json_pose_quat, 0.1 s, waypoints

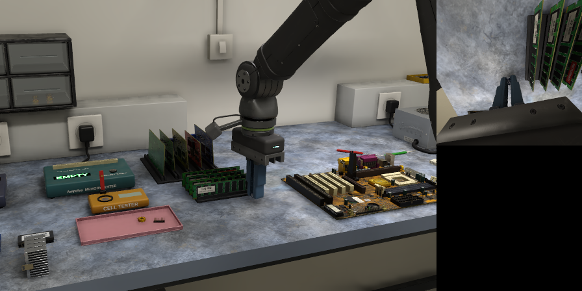R 488 109 26, 0 0 -100, 98 20 0, 9. Camera -325 509 404, 89 -35 -30, -36 -93 1
{"arm": {"position": [0.488, 0.109, 0.026], "rotation": [0.001, -0.631, -0.776, 0.001], "gripper": 0.009}}

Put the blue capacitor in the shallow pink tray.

{"arm": {"position": [0.489, 0.110, 0.045], "gripper": 0.000}}
